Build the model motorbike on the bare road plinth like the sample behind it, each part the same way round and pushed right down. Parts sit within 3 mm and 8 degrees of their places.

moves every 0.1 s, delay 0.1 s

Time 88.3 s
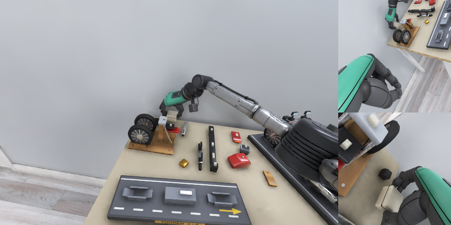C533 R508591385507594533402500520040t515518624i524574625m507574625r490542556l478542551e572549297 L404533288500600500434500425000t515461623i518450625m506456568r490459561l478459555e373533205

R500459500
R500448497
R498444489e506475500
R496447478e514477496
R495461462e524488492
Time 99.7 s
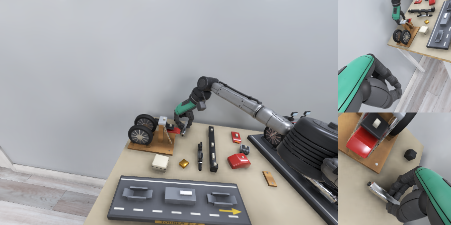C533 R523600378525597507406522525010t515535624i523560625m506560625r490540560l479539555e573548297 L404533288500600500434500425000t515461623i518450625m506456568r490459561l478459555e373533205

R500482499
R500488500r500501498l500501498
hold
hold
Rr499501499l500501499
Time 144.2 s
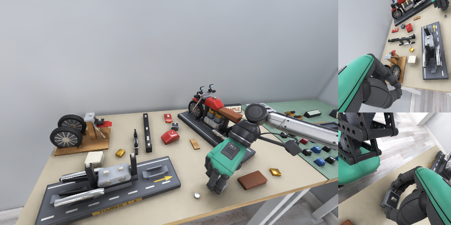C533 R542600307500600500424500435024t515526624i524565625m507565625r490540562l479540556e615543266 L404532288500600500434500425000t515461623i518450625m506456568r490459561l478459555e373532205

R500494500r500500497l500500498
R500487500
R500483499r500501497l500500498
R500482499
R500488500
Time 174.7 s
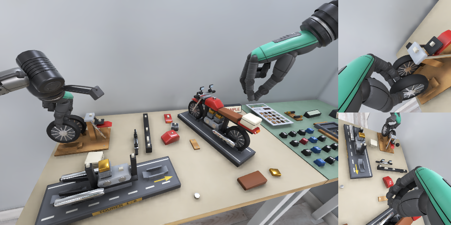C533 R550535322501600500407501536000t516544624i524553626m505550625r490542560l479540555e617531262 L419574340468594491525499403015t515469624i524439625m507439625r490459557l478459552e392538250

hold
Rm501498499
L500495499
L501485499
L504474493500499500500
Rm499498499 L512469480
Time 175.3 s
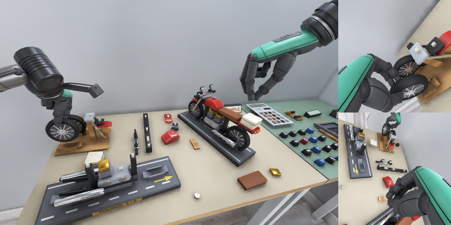C533 R550535322501600500407501536000t516544624i524553626m506550625r490542560l479540555e617531262 L420569339468594491525500403015t515469624i524439625m507439625r490458556l478458551e392536250

L518472467500498501500
L524483456500497501500e493492491
L528494449500496501500e493495491
L530499447500496501500e495494493
L528500449500496501500e498483494
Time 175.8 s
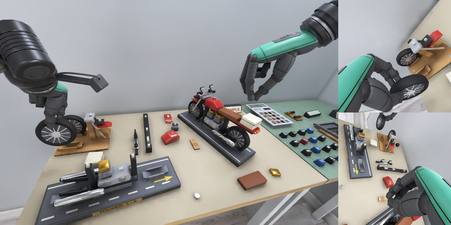C533 R550535322501600500407501536000t516544624i524553626m505550625r490542560l479540555e617531262 L433561316467594491530502405015t515469624i524439625m507439625r490458556l478458551e389532246

L526500454500496501500e500475495
L522502460499497501500e502473496
Rm501498499 L516506470499498500500e503479497
L510507481e503486498
L505505492
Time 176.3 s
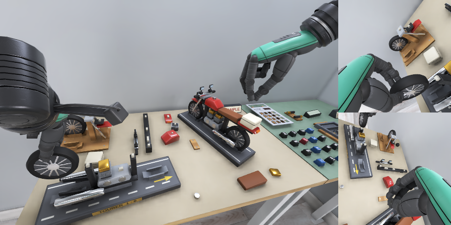C533 R550535322501600500407501536000t516544624i524553626m506550625r490542560l479540555e617531262 L442563298466594491534503406015t515469624i524439625m507439625r490458556l478458551e389521243

Rm499498499
L500500500499499500500
hold
hold
L501510500500501500500e501498500
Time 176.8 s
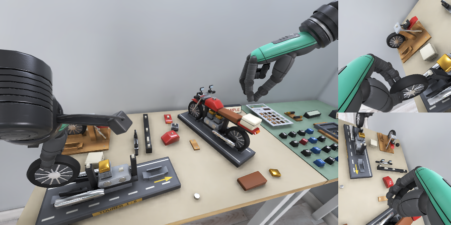C533 R550535322501600500407501536000t516544624i524553626m505550625r490542560l479540555e617531262 L443564297467594489535502406015t515469624i524439625m507439625r490458556l478458551e389521244

L501521500e499498499
L500524499e500500500
L500520499
Rm501498499 L500511500
hold
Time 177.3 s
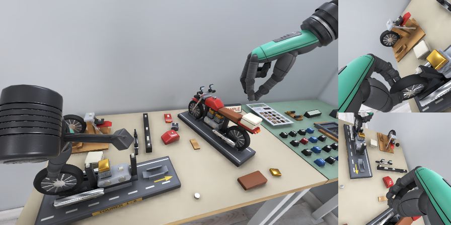C533 R550534322501600500407501536000t516544624i524553626m506550625r490542560l479540555e617531262 L443574296466594489534502406015t515469624i524439625m507439625r490458556l478458551e389521244

hold
Rm499498499
L500500499
Rm499499499 L500501499
L500502500500499499500
L500502500
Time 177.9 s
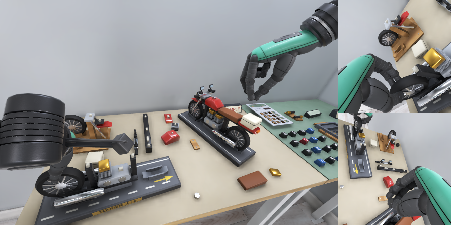C533 R550535322501600500407501536000t516544624i524553626m505550625r490542560l479540555e617531262 L443575297467594489534501406015t515469624i524439625m507439625r490458556l478458551e389522244

L500503500
Rm501498499 L500503499
L500503499
L500503500
L500503500
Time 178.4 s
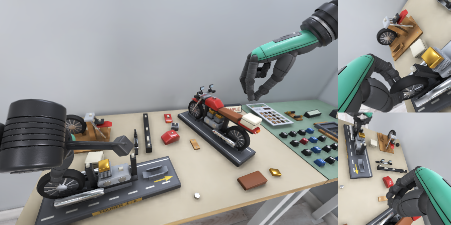C533 R550535322501600500407501536000t516544624i524553626m506550625r490542560l479540555e617531262 L443577296467594489535501406015t515469624i524439625m507439625r490458556l478458551e389523244

Rm499498500
hold
Lt503480493m499510495r500499499
hold
Lt504476492i498513496m499512495r500499500
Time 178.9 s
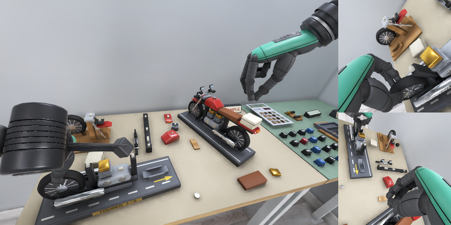C533 R550535322501600500407501536000t516544624i524553626m505550626r490542560l479540555e617531262 L443577297467594489535501406014t515469624i524439625m506439625r490457556l478458551e389523244

Rm500499499 L500503500t505468486i497517493m499515492
L500506500t505467485i497518493m499516492
Rm501499499 L500508499t505465484i496519492m499517492
L500508499
L499508500
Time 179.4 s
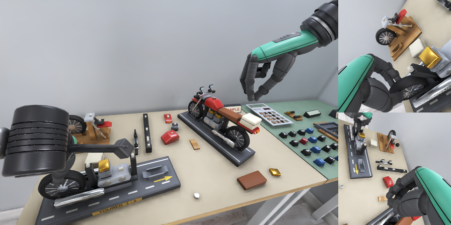C533 R550535322501600500407501536000t516544624i524553626m506550625r490542560l479540555e617531262 L443578297467594490535502406013t514468624i523440625m507439624r490457556l478458551e389524245

Rm499498499 L499509500
L499509499
L499509499
Lt506465484i498518493
L498510499
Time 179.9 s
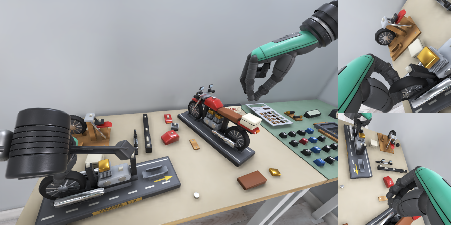C533 R550535322501600500407501536000t516544624i524553626m505550625r490542560l479540555e617531262 L443579297467594490535502406013t514468624i522440625m507439625r490457556l478458551e389524245

Rm501498499
hold
hold
Rt499502499m499499499 L499505499t505469487i499516494m499515493
L499502500500500500500t504477492i499512496m499511496
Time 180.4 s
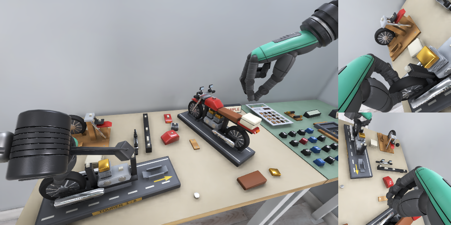C533 R550535322501600500407501536000t516543624i524553626m506550625r490542560l479540555e617531262 L443579297467594490535502406013t513468624i522440625m507439625r490457556l478458551e389524245

L499501500t501492498i500504499m500504499
Lt499500500i499500500m500500499
Lt500501500i499499500m500499500
Lt500501500i499498500m500498500
Lt500501500i500498500m500498500
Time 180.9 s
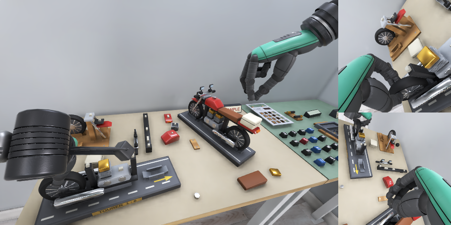C533 R550534322501600500407501536000t516544623i524553626m505550625r490542560l479540555e617531262 L443579297467594490535502406018t513471624i522438625m507437625r490457556l478458551e389524245

Lt500505500i500495500m500495500r500501501l500501501
Rm501498499 Lt501505500i501495500r500502504l500500503
Lt502503500r500501503l500501503
Li502498500r500501506l501502506
Rm499498500 L500499500r500501505
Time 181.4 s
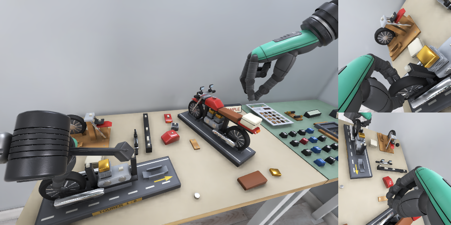C533 R550534322501600500407501536000t516543624i524553626m506550625r490542560l479540555e617531262 L443579297467594490535502406028t514475624i522432625m507432625r490459560l478459554e389524245

Rm499499500 L500494500r500501505l500500503
L500489500r500500502l500500502
L500487500r500500502
L500487499500500498500t500497500i500503500m500503500
L498492499503500490500t500495500i500505500m500505500
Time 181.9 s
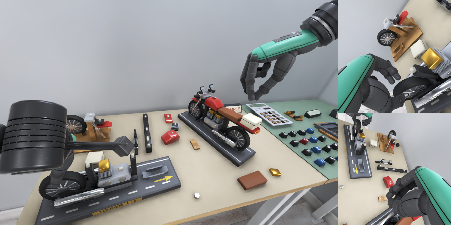C533 R550534322501600500407501536000t516544624i524553626m505550625r490542560l479540555e617531262 L443575297468594490535502406028t515475624i524432625m507432625r490460566l478461559e389523244

L495497498506501482500i500505500
L493499497507501478500t500496500i500505500m500505500
L494499497506501479500t500496500i500505500m500505500e477513458
L497499498504501487500t500496500i500505500m500505500e487505472
Rm501498499 Lt500496500i500505500m500505500
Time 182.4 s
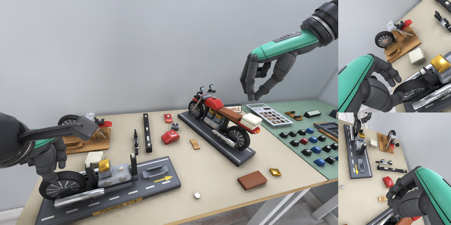C533 R550534322501600500407501536000t516544624i524553626m505550625r490542560l479540555e618531262 L442574296499600500534500406013t515468624i524440626m507440625r490460566l478461559e378528226

L501500500t500496500i500506500m500505500
Lt500496500i500506500m500505500
Rm499499499 Lt500496500i500506500m500505500
Lt500496500m500504500
Lt500496500
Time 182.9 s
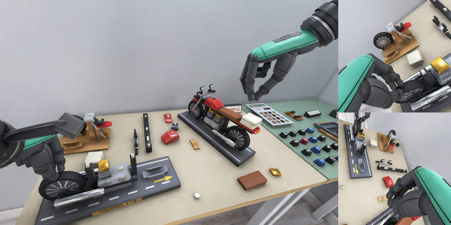C533 R550534322501600500407501536000t516543624i524553626m506550625r490542560l479540555e617531262 L442573296500600501533500406000t515462624i524448626m507448625r490460566l478461559e378528226

Lt500496500
Lt500497499i499502499m500502499
L500503500t501490496i498506497m499505497r500500498l501500499
L500506500t502483493i497509496m499509495r500500497l501500497
L500507499t501490497i499506498m499506498r500500497
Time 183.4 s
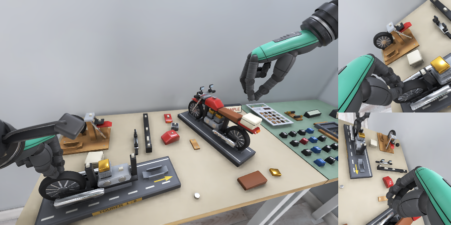C533 R550535322501600500407501536000t516544623i524553626m505550625r490542560l479540555e617531262 L442574296500600501533501406000t515459624i523451625m506451624r490460565l479461559e378528226

L500509499t501494499i499505499m500503500r500500497l501500497
L500512499t501494498r500500497
Rm501498499 L499514500r500499498l500499499
L499514500
L499513499r500499500
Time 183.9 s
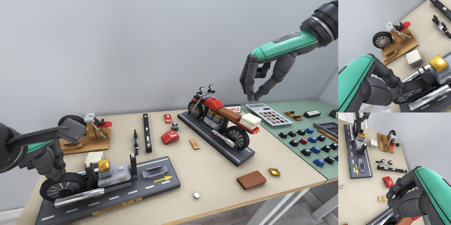C533 R550535322501600500407501536000t516543624i524553626m506550625r490542560l479540555e617531262 L442575297500600502533501406000t515460624i524452625m506453624r490460561l479460555e377529226

Rm499499499 L499514499
Rm499499500 L499515499
L499516499
hold
L499517498
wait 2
Rm500498499 L499509499499500499500
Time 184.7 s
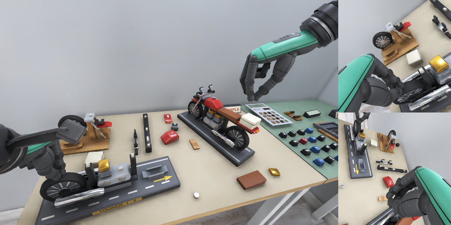C533 R550535322501600500407501536000t516543624i524553626m506550625r490542560l479540555e617531262 L442575297500600502533502406000t515460624i524452625m506453624r490459561l479460555e377530226

L499501500t500493498r500500501l500500501
L498490502500500500500t500499499i500497500m500495501r500500502
L497480506t500510501i502486502m501483502l500500502
L490481523501501500500t500518500i502479500m500478501r500500502
L481491540500502500500t500517500i501482500m500481500r500500502l500500502e504495508
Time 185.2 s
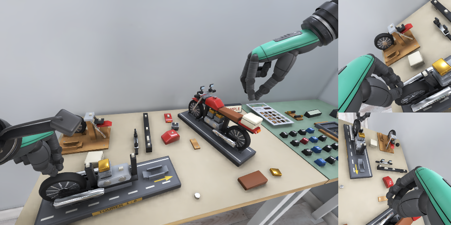C533 R550534322501600500407501536000t516543624i524553626m506550625r490542560l479540555e617531262 L441570298501600502533501406006t515465624i525444626m507442626r490459563l478460557e378528226

L475498551500502500500i499488499r500500502
L473499556500502500500t500504500
R500501500 L473501557500503500500r500501501l500501501
L474501556501503500500r500501501
L474501556501503500500e514500525
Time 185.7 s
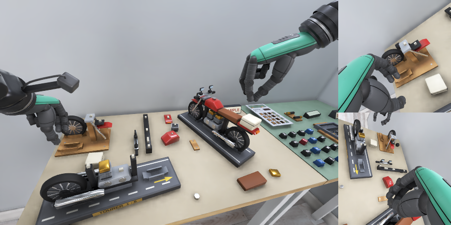C533 R550535322501600500407501536000t516543624i524553626m506550625r490542560l479540555e617531262 L427569330502600500528500404035t515479624i524428625m507428625r490460566l478461559e383529237

L474501555501502500500l501500501e517499527
L475502552501502500500e519502527
L479506545e519504525
Re499499499 L485511531
L491516518
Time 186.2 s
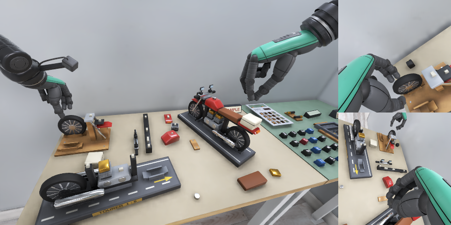C533 R550534322501600500407501536000t516543624i524553626m506550625r490542560l479540555e617531262 L416571353502600500525499403035t515479624i524428625m507428625r490460566l479461560e392530250

L496510508
L499504502
L500500500
hold
L500502500500501500500
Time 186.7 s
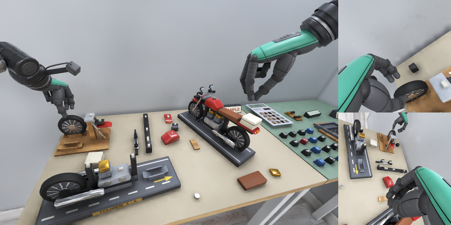C533 R550535322501600500407501536000t516543624i524553626m506550625r490542560l479540555e617530262 L414574356502600501525500403035t515479624i524428625m507428625r490460566l479461560e393531251

L500509500
L501516501
L501518501
L500515500
L500508499
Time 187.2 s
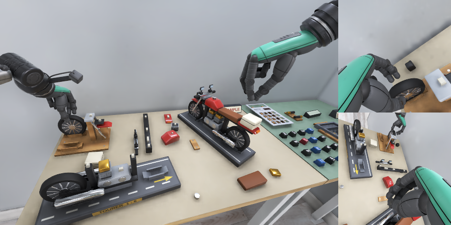C533 R550535322501600500407501536000t516543624i524553626m506550625r490542560l479540555e617530261 L415582357502600501525500403035t515479624i524428625m507428625r490460566l479461560e393534251

hold
hold
L500500500t500497500i500503500m500503500
Lt500495500i500505500m500505500
hold
Lt500496500i500505500m500505500
